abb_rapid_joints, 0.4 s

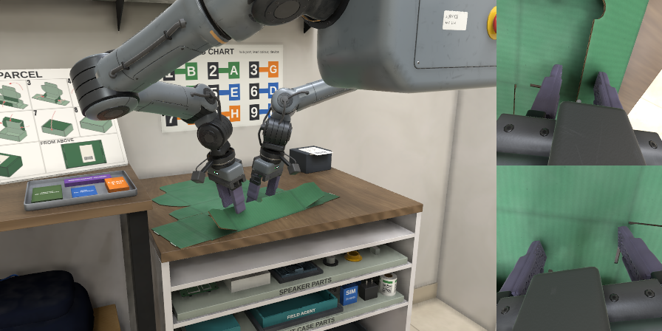R joints 66 15 -96 76 -58 -27 117, 523 -23 18, 23 11 -97, 44 -90 0, 94. L joints 56 39 -82 100 -63 -23 59, 441 110 46, 10 -27 -96, -98 -18 -5, 43. Torso joints 539. Base. Camera -470 575 414, 84 -47 -25, -49 -87 -1
T_ROB_R: MoveAbsJ [66.2,15.3,-95.9,75.7,-58.1,-26.6,117.2], vmax, fine, tool0;
T_ROB_R: g_MoveTo 93.8;
T_ROB_L: MoveAbsJ [56.3,38.7,-81.6,99.6,-63.1,-22.7,59.4], vmax, fine, tool0;
T_ROB_L: g_MoveTo 42.8;
Set_torso [538.6];
Set_base [0.0,0.0,0.0];

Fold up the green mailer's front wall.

T_ROB_R: MoveAbsJ [66.3,15.4,-95.7,76.0,-58.4,-26.7,117.3], vmax, fine, tool0;
T_ROB_R: g_MoveTo 94.0;
T_ROB_L: MoveAbsJ [56.3,38.8,-81.3,100.4,-63.6,-23.5,60.0], vmax, fine, tool0;
T_ROB_L: g_MoveTo 40.5;
Set_torso [536.5];
Set_base [0.6,0.0,0.0];
